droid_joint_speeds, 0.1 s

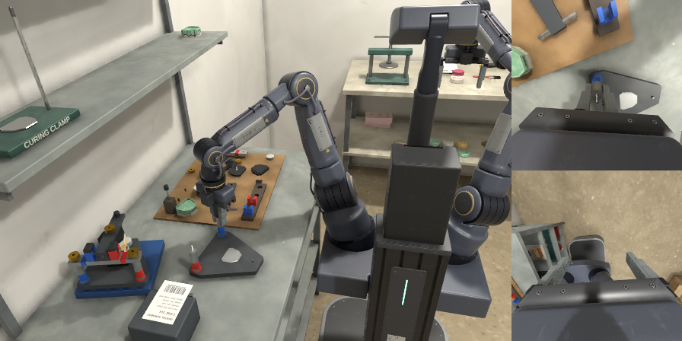R joints -24 19 7 55 -21 115 24, 418 -153 311, 0 0 -100, 0 -100 0, 110. L joints 7 6 -127 99 20 71 -162, -122 520 76, 0 0 -100, -40 -92 0, 19. Torso joints 355. Base. Camera -953 124 799, 81 26 -53, 27 -96 -7

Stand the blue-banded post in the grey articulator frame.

[0.00, 0.00, 0.00, 0.00, 0.00, 0.00, 0.00, 0.00, 0.00, 0.00, 0.00, 0.00, 0.00, 0.00, 0.00, 0.69, 0.000, 0.000, 0.000, 0.00]
